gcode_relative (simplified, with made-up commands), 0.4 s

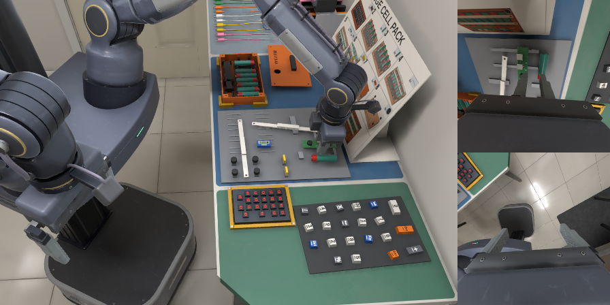R 327 -263 277, 0 0 -100, 0 -100 0, 110. L 601 231 59, -6 14 -99, 39 -91 -15, 25. Base. Camera 629 -432 777, -25 58 -77, 92 40 1

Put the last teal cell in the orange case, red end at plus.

T2 G91 G1 X14.4 Y-10.8 Z-9.7
